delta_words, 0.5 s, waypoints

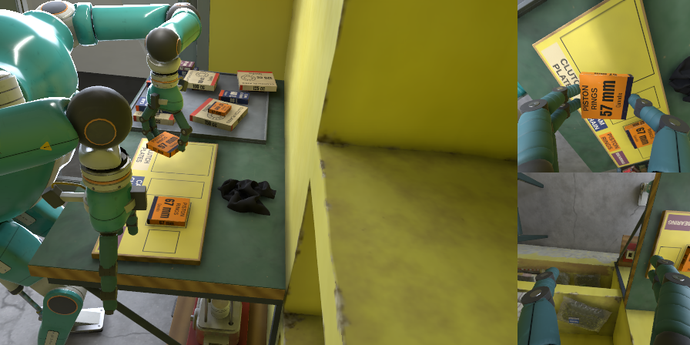R -162 489 451, 0 100 -1, -11 1 99, 126, tips 0 -75 146, 12 74 147, -12 74 147. L -173 562 916, 0 100 1, 88 0 -48, 66, tips 0 44 145, 12 -39 146, -12 -39 146. Base. Camera 654, 5 57 82, 100 -9 0

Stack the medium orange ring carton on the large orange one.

R down 1 tipaway 0i500500500m500500500 L right 24 down 15 near 124 ccw 19 close 15t500481497i500515498m500516498 B500500500
